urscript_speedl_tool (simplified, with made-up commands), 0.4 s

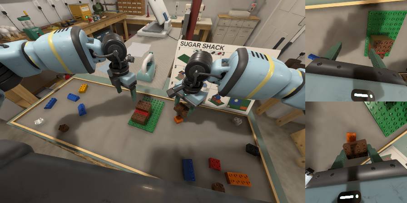R 137 369 282, 0 100 1, -62 -1 78, 63. L -122 340 343, -1 100 0, 83 0 -56, 84. Base. Head 10 49. Camera 442, 0 75 66, 100 0 0

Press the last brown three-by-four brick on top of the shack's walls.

right: speedl(in_tool([0.169, 0.106, -0.061, 0.01, 0.00, -0.54]), a=5)
right: rq_move(133)
left: speedl(in_tool([-0.043, -0.226, 0.009, -0.01, 0.01, 0.58]), a=5)
left: rq_move(61)
set_base([0.000, 0.000, 0.000])
set_head([0.00, 0.00])
